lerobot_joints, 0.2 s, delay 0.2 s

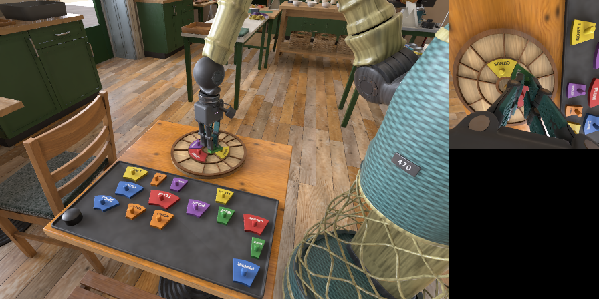R joints 155 24 -9 128 -39 -27 77, 548 -386 841, 1 1 -100, 87 50 1, 12. Torso joints 527. Base. Camera 742 228 1299, -30 -74 -61, -93 36 3
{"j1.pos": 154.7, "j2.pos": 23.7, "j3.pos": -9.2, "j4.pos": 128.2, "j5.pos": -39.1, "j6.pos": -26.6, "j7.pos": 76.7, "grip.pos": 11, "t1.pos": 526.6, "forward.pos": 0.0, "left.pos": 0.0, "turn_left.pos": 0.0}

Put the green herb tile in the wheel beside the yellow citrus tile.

{"j1.pos": 158.1, "j2.pos": 25.8, "j3.pos": -19.6, "j4.pos": 130.4, "j5.pos": -38.6, "j6.pos": -24.0, "j7.pos": 80.0, "grip.pos": 0, "t1.pos": 527.9, "forward.pos": 0.0, "left.pos": 0.0, "turn_left.pos": 0.0}
